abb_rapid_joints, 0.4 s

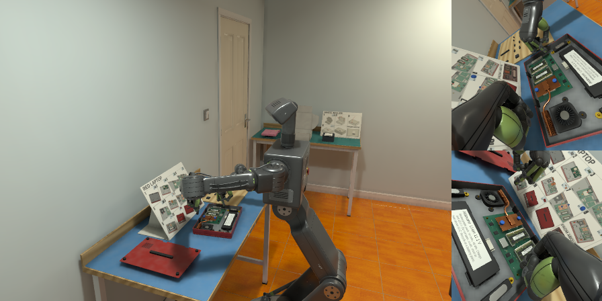R joints 4 16 -9 125 -150 89 166, 395 -152 57, 0 0 -100, 80 60 0, 0, tips 21 44 80, 18 48 125, 6 44 74, -10 40 66, -22 39 60. L joints 91 37 -112 99 100 -34 -21, 464 64 96, 0 1 -100, -27 96 1, 0, tips 21 -44 80, 17 -48 125, 6 -44 74, -10 -41 66, -22 -38 60. Torso joints 448. Base. Camera -201 1395 877, 34 -90 -29, -94 -35 0
T_ROB_R: MoveAbsJ [3.8,16.4,-8.8,124.9,-149.5,88.8,166.2], vmax, fine, tool0;
T_ROB_R: g_MoveTo 0.0;
T_ROB_R: Set_thumb [21.4,44.3,80.3];
T_ROB_R: Set_index [17.7,47.6,124.5];
T_ROB_R: Set_middle [5.8,43.9,74.1];
T_ROB_R: Set_ring [-10.0,40.3,65.9];
T_ROB_R: Set_little [-22.3,38.9,60.0];
T_ROB_L: MoveAbsJ [90.6,37.5,-111.8,99.0,99.8,-33.9,-20.6], vmax, fine, tool0;
T_ROB_L: g_MoveTo 0.0;
T_ROB_L: Set_thumb [20.9,-44.1,80.4];
T_ROB_L: Set_index [17.2,-48.0,124.5];
T_ROB_L: Set_middle [5.9,-43.9,74.4];
T_ROB_L: Set_ring [-10.0,-40.6,66.1];
T_ROB_L: Set_little [-22.0,-38.4,59.9];
Set_torso [447.7];
Set_base [0.0,0.0,0.0];

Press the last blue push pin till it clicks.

T_ROB_R: MoveAbsJ [3.5,16.4,-8.8,124.7,-149.6,88.4,166.0], vmax, fine, tool0;
T_ROB_R: Set_thumb [21.3,44.4,80.4];
T_ROB_R: Set_index [17.4,47.7,124.4];
T_ROB_R: Set_ring [-10.0,40.4,65.9];
T_ROB_L: MoveAbsJ [91.5,23.4,-114.8,95.6,85.2,-29.5,6.2], vmax, fine, tool0;
T_ROB_L: Set_thumb [21.3,-44.7,80.5];
T_ROB_L: Set_index [16.8,-48.4,125.0];
T_ROB_L: Set_middle [5.8,-43.9,74.3];
T_ROB_L: Set_ring [-10.0,-40.4,66.4];
Set_torso [450.1];
Set_base [0.0,-0.1,0.0];
